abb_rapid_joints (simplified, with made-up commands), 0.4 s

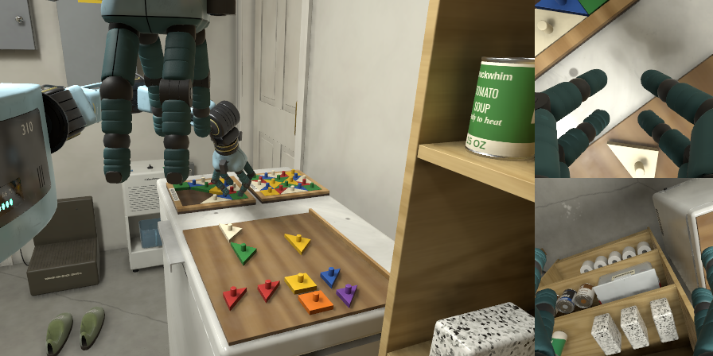R joints -17 137 46 90 136 -105 -57, 406 -267 398, 0 0 -100, 0 100 0, 112, tips 19 -66 131, 19 66 131, -19 66 131, -19 -66 131. L joints 112 81 -117 119 -114 93 20, 425 435 100, 13 41 -90, 95 -30 0, 24, tips 19 20 131, 19 -20 131, -19 -20 131, -19 20 131. Torso joints 682. Base. Camera 473 -575 473, 4 95 -32, 100 -3 2
T_ROB_R: MoveAbsJ [-17.2,137.0,46.2,89.9,136.4,-105.5,-56.8], v10, fine, tool0;
T_ROB_R: g_MoveTo 111.7;
T_ROB_R: Set_thumb [18.6,-65.8,131.2];
T_ROB_R: Set_index [18.6,65.7,131.2];
T_ROB_R: Set_middle [-18.6,65.7,131.2];
T_ROB_R: Set_ring [-18.6,-65.7,131.2];
T_ROB_L: MoveAbsJ [111.7,81.2,-116.7,119.1,-113.7,92.8,20.1], v10, fine, tool0;
T_ROB_L: g_MoveTo 24.1;
T_ROB_L: Set_thumb [18.6,20.2,131.1];
T_ROB_L: Set_index [18.6,-20.2,131.1];
T_ROB_L: Set_middle [-18.6,-19.6,131.3];
T_ROB_L: Set_ring [-18.6,19.7,130.9];
Set_torso [681.5];
Set_base [0.0,0.0,0.0];

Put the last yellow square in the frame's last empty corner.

T_ROB_R: MoveAbsJ [-17.2,137.1,46.3,89.6,136.5,-105.7,-56.9], v10, fine, tool0;
T_ROB_L: MoveAbsJ [108.5,60.0,-114.2,116.2,-110.2,83.5,12.5], v400, fine, tool0;
T_ROB_L: g_MoveTo 24.4;
T_ROB_L: Set_thumb [18.6,20.4,131.0];
T_ROB_L: Set_index [18.6,-20.3,131.1];
T_ROB_L: Set_middle [-18.6,-19.5,131.2];
T_ROB_L: Set_ring [-18.6,19.5,130.9];
Set_torso [679.9];
Set_base [-0.2,0.2,0.0];
